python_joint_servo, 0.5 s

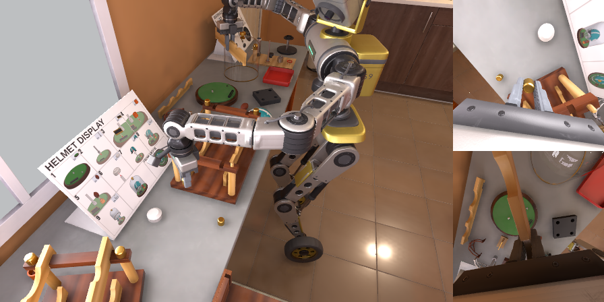R joints 99 69 -86 106 -83 100 104, 410 -333 250, 1 0 -100, -91 -41 -1, 12. L joints 86 56 -88 67 -92 88 -139, 519 422 149, 0 0 -100, 50 -87 0, 22. Torso joints 407. Base. Camera 374 987 785, 3 -74 -67, -100 -4 0
right.servo_j([1.735, 1.201, -1.509, 1.855, -1.454, 1.751, 1.810])
right.gripper.move(0.012)
left.servo_j([1.505, 0.980, -1.543, 1.178, -1.599, 1.529, -2.418])
left.gripper.move(0.022)
torso.move(0.407)
base.move(0.000, 0.000, 0.000)

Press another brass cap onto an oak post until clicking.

right.servo_j([1.739, 1.201, -1.508, 1.854, -1.451, 1.755, 1.811])
right.gripper.move(0.000)
left.servo_j([1.642, 0.725, -1.564, 1.063, -1.552, 1.640, -2.524])
left.gripper.move(0.012)
torso.move(0.405)
